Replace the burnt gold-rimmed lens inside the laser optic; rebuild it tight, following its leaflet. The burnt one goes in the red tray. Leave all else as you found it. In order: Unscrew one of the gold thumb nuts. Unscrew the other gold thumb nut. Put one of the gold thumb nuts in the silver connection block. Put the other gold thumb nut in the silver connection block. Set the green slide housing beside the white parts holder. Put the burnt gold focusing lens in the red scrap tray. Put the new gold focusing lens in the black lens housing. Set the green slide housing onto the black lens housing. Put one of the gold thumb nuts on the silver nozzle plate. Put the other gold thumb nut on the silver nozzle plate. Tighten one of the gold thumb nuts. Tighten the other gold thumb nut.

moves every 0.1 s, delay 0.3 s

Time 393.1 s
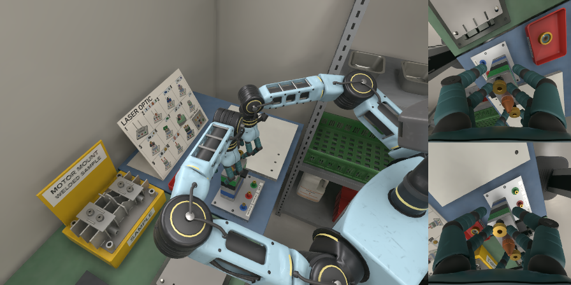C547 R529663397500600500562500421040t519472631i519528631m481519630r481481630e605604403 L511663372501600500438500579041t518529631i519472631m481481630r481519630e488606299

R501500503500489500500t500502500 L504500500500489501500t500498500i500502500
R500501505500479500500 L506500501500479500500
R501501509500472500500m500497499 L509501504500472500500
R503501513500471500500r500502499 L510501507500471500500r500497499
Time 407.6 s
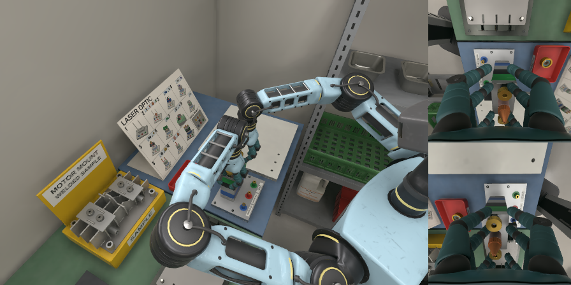C547 R528665395500600501589501455024t518480631i519520631m481519631r481474632e604606403 L514665368500600500411500545024t518520631i519480631m481481631r481526632e488605296

R483499500r500504499 L483499501r500496499
R478500483r500501500 L477500484r500499500
R480500472 L479500473r500501500e492502473
R489500468m500498500r500499501 L488500469
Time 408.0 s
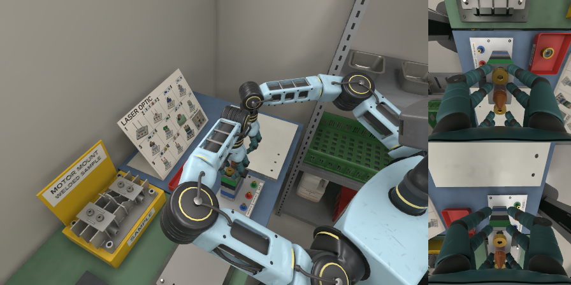C547 R529665405500600500589500455024t518480631i519520631m481520631r481481631e606607405 L515665377500600499411500546024t518520631i519480631m481480631r481519631e490605304

R497500468m500491499 L496501469m500509498
R508500481m500490498r500499500 L508500481m500510498
R519500498m500497499 L519500497m500503499
R525499516 L525499515
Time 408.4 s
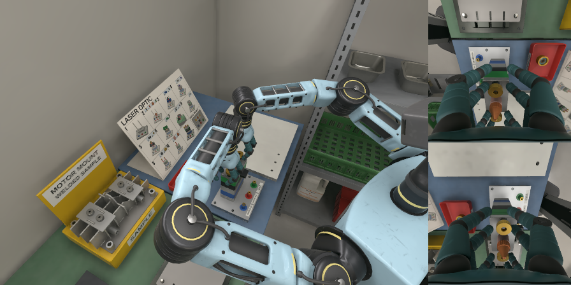C547 R524665396500600500589500455024t518480631i519520631m481525632r481481631e600608400 L510665369500600500411500546024t518520631i519480631m481476632r481520631e488606297

R523499526 L523499526m500499500
R512499529 L511499526
R505500527r500509499 L504499524r500492499
R502500517r500510498 L500499515r500491499
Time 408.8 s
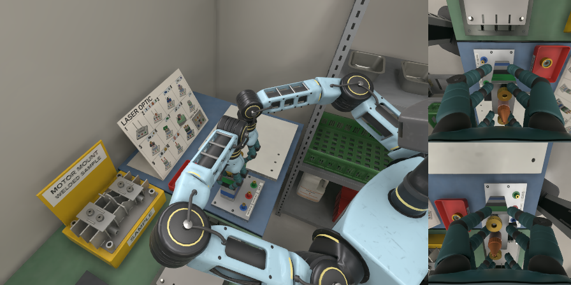C547 R528665395500600500589501455024t518480631i519520631m481519631r481474632e604606403 L514665368500600500411500545024t518520631i519480631m481481631r481525632e488605296

Rr500504499
R498499499r500501500 Lr500499500
Rr500499500
Lr500501500
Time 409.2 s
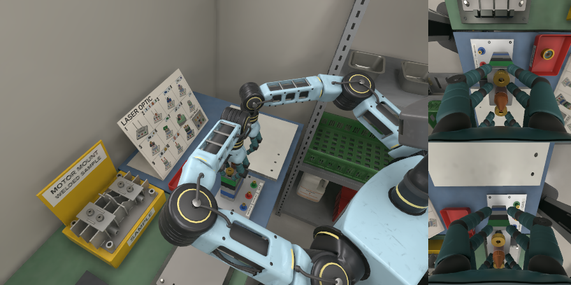C547 R530665404500600500589500455024t518480631i519520631m481520631r481481631e606607405 L516665376500600499411500546024t518520631i519480631m481480631r481520631e490605303

hold
hold
hold
R502499500 L502499500
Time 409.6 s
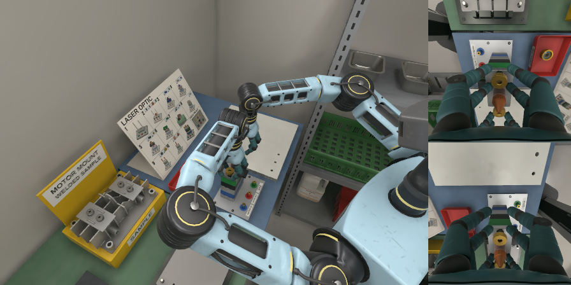C547 R529665403501600500589500455024t518480631i519520631m481520631r481480631e606607405 L515666375500600500411500546024t518520631i519480631m481480631r481519631e490605303

hold
hold
L502499500
hold
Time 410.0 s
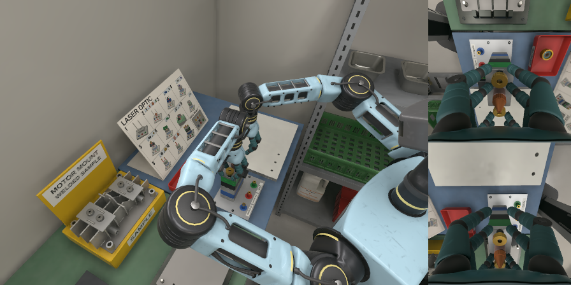C547 R529665403500600500589500455024t518480631i519520631m481520631r481480631e606607405 L515666375500600500411500546024t518520631i519480631m481480631r481520631e490605303

hold
Rt500493500i500507500m500508500r500493500 Lt500507500i500493500m500493501r500507500
L501499499500501500500
Rm500506500r500494500
R501499499 L501499499500499500500m500497500
R499499496500497500500 L500499496500497500500
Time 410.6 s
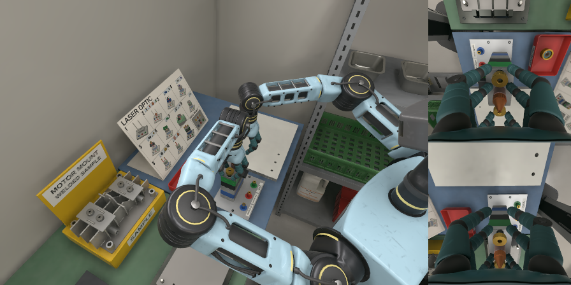C547 R529665404500600500589500455026t518479631i519521631m481521631r481479631e606607405 L515665376500600500411500546026t518521631i519479631m481479631r481521631e490605304

R497499492500494500500 L499498493500493500500
R494499489500485500500 L499498489500485500500
R492498489500476500500 L500497488500476500500
R491498491500470501500 L501498489500471500500e501494492
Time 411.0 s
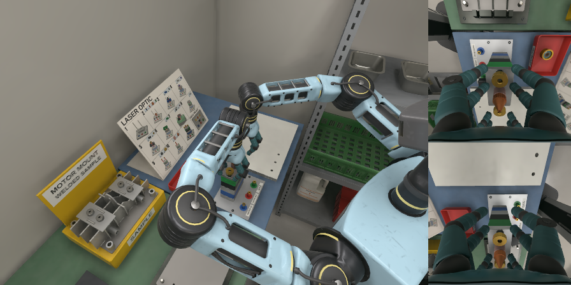C547 R529665403500600500589500455038t518473631i519527631m481527631r481473631e606607405 L515665375501600500411500545038t518527631i519473631m481474631r481526631e490605303

R493499493500470501500 L503498493500470500500
R496500496500478500500 L503499496500478500500
hold
L502499499
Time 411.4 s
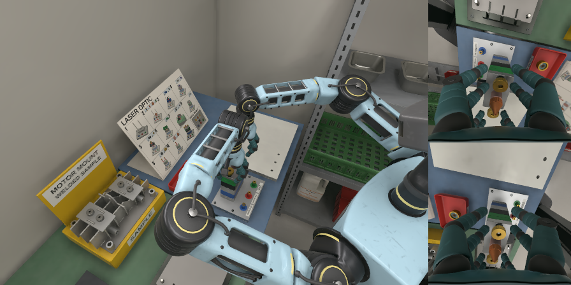C547 R526665400501600501597500478038t518473631i519527631m481527631r481473631e603608403 L514665372500600500403500523038t518527631i519473631m481473631r481527631e489604299

hold
R502499500500500501500
hold
hold
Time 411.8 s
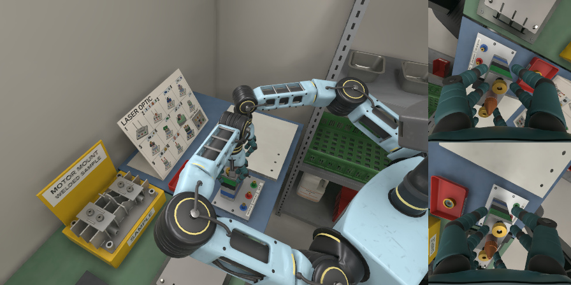C547 R525665399501600501600499497038t518473631i519527631m481527631r481473631e601610402 L515665371501600501400501504038t518527631i519473631m481473631r481527631e489603299

hold
Lm500514501r500486501
Lm500523493r500477493
Lm500523492r500477492
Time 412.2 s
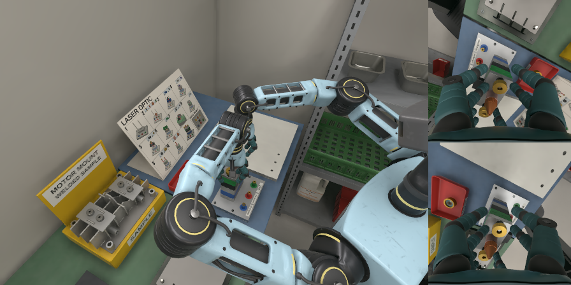C547 R525665399500600501600500497038t518473631i519527631m481527631r481473631e602609402 L515664371501600500400501504038t518527631i519473631m481473631r481527631e489603298

Lm500523491r500477491
Lm500522491r500477491
hold
hold
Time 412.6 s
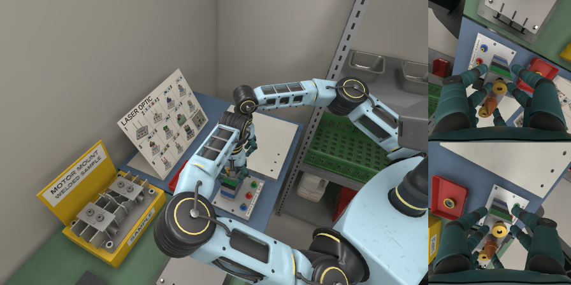C547 R525665399500600500600500497038t518473631i519527631m481527631r481473631e602609402 L515665371501600500400501504038t518527631i519473631m481481631r481519631e489603299

hold
hold
Rm500487501r500513501
Rm500477493r500523493
Rm500477492r500523492
Rm500478491r500523491
Rm500478491r500522491
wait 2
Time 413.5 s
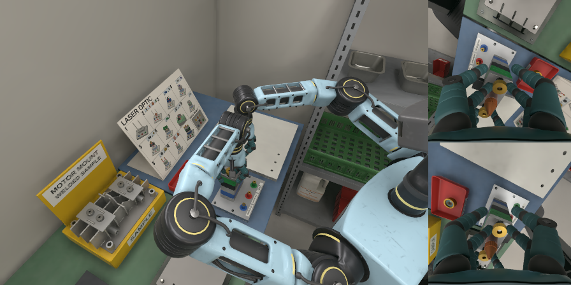C547 R525665399500600501600500497038t518473631i519527631m481518631r481481631e602609402 L515665371501600500400501504038t518527631i519473631m481482631r481519631e489603299

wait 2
R503499499500511500500 L500499500500510500500
R505499499500521500500 L498499500500521500500
R506499499500528500500 L497499501500528500500
R507499498500531500500 L497499501500531501500
R507499498500532500500 L497499501500531501500
R506499497500532500500 L497499502500532500500
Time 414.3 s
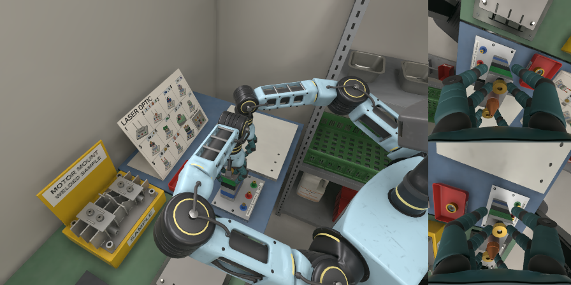C547 R525665399500600501598500482038t518473631i519527631m481519631r481481631e602609402 L514665371501600500402501518038t518527631i519473631m481482631r481519631e489603299

R506499497500532500500 L497499502500532500500
R506499497500530500500e502494499 L498499502500530500500
R505499498500521500500e502495499 L499499502501521500500
Re500497498
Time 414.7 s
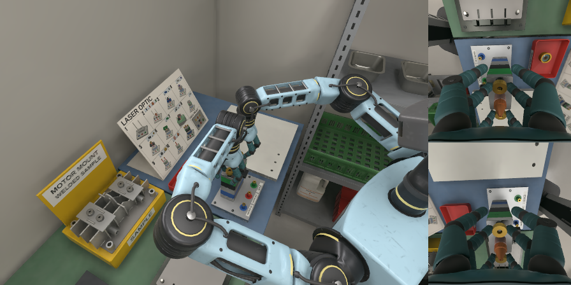C547 R527665398500600501585500448038t518473631i519527631m481519631r481481631e604607403 L513665371501600500415501553038t518527631i519473631m481481631r481519631e488605299

hold
R500499498 L501499499500502501500
hold
hold
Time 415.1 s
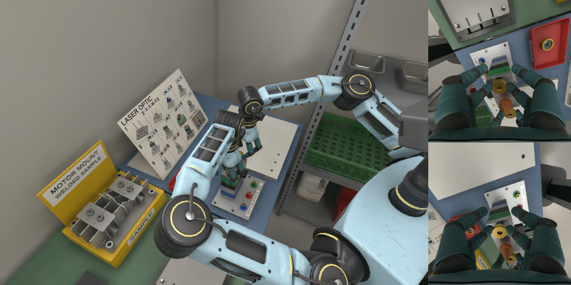C547 R528665398500600501571500430038t518473631i519527631m481518631r481481631e605605403 L512665372501600500429500570038t518527631i519473631m481481631r481519632e488607299

R500499498500501501500m500489496r500511496 Lm500511496r500488496
Rm500499500r500499500 L501499499500501500500m500499500r500499500
Rt500498500i500502500m500502500r500498500 Lt500502500i500498500m500498500r500502500
Rt500495500i500505500m500504500r500496500 Lt500505500i500495500m500496500r500504500
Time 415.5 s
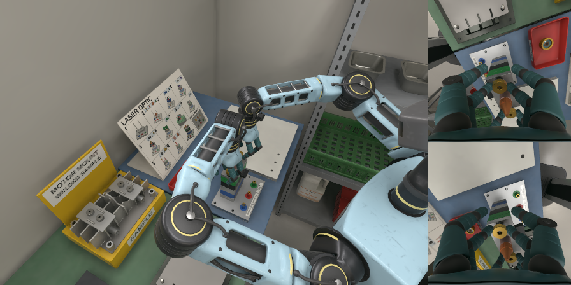C547 R528665398501600501571500430038t518473631i519527631m481518631r481481631e605605403 L512665372500600500429500571038t518527631i519473631m481481631r481519632e488607299

Rt500490500i500511500m500515500r500485500 Lt500510500i500489500m500485500r500516499
R501499499500499500500t500491500m500520499r500482500 L501499499500499500500t500510500i500490500m500482500r500519499
R501495500500495500500m500514500r500486500 L502495499500495500500i500493500m500486500r500514499
R500491501500489500500 L503491499500489500500t500503500r500506500
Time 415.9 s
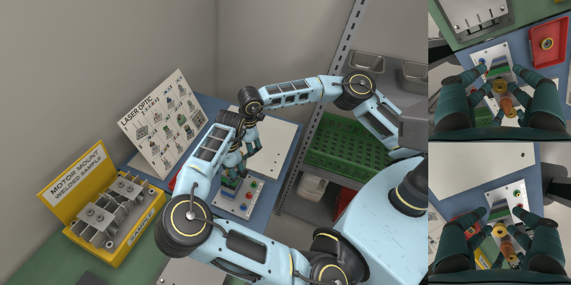C547 R528665398500600501570501429044t518470631i519530631m481522631r481478631e605605403 L512664372500600500430500571044t518530631i519470631m481478631r481523632e488607300

R500486501500484500500 L503486498500484500500r500501500e503491499
R499482502500480500500 L503482497500481500500e504489498
R501477505500481500500 L502477493500481500500
R504472510500483500500 L499472489500483500500
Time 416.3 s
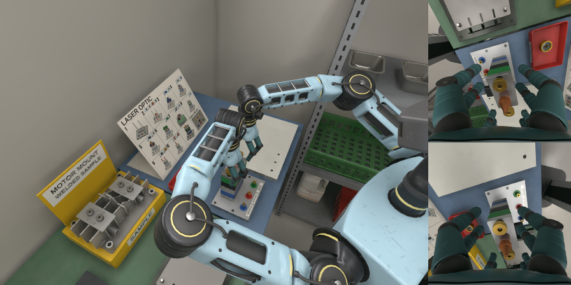C547 R528663398500600501576501434059t518462631i519538631m481538631r481463631e605605402 L512663372500600500425500566060t518538631i519462631m481462632r481538631e488606299

R509464519500489500500 L494464481500489500500
R514457526 L489458474
R515459526 L488459473
R513466521 L490466477
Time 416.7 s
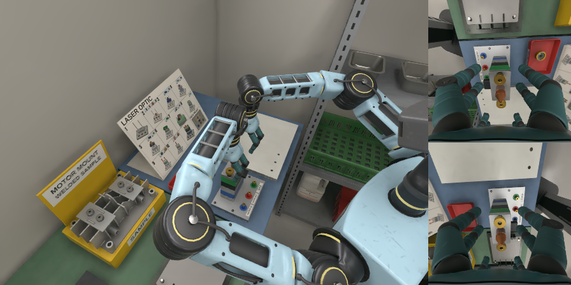C547 R528655400500600501588500452059t518462631i519538631m481538631r481462631e604604402 L512655369500600500412500548060t518538631i519462631m481462632r481538631e489602297

R509480513 L494479485
R505491507
hold
hold
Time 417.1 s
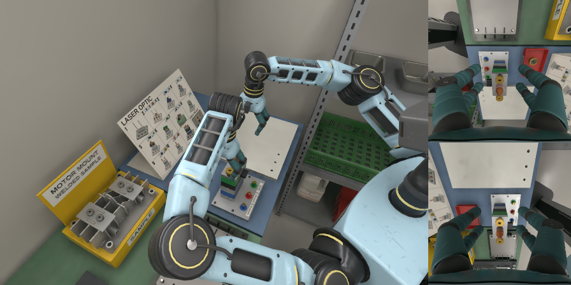C547 R532642409500600500589500455060t518462631i519538631m481538631r481462631e607600402 L508642361500600501411500546060t518538631i519462631m481462632r481538631e489601288

hold
R502499499
hold
hold
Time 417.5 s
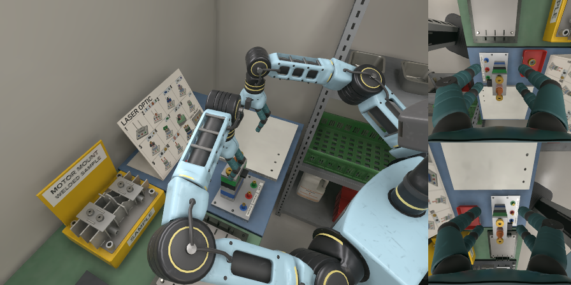C547 R532641410500600501589500455060t518462631i519538631m481538631r481462631e608599402 L507641360500600500411500546060t518538631i519462631m481462632r481538631e489600287

hold
hold
hold
hold
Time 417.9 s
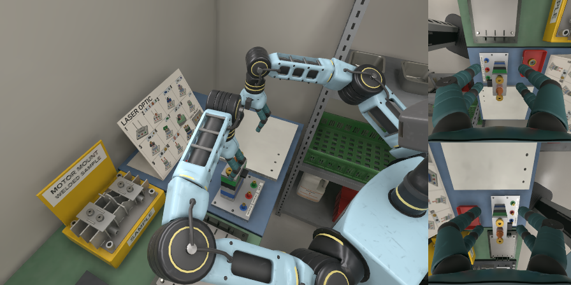C547 R532641410500600501589500455060t518462631i519538631m481538631r481462631e608599402 L507641360500600500411500546060t518538631i519462631m481462632r481538631e489600287

hold
hold
hold
hold
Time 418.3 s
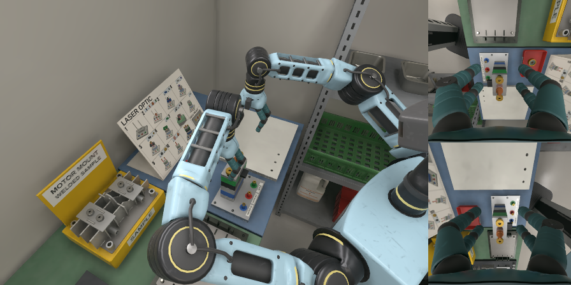C547 R532641410500600501589500455060t518462631i519538631m481538631r481462631e608599402 L507641360500600500411500546060t518538631i519462631m481462632r481538631e489600287

done
